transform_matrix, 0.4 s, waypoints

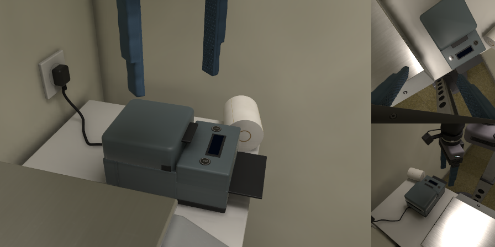R 65 501 272, 0 0 -100, 76 -65 0, 99. Camera -331 383 467, 81 21 -55, 26 -96 2
matrix: 0.653 0.757 -0.002 0.065 0.757 -0.653 -0.002 0.501 -0.003 0.000 -1.000 0.272; gripper: 0.099

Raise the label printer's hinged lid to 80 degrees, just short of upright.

matrix: 0.206 0.979 0.002 0.137 0.979 -0.206 0.001 0.500 0.001 0.002 -1.000 0.204; gripper: 0.084
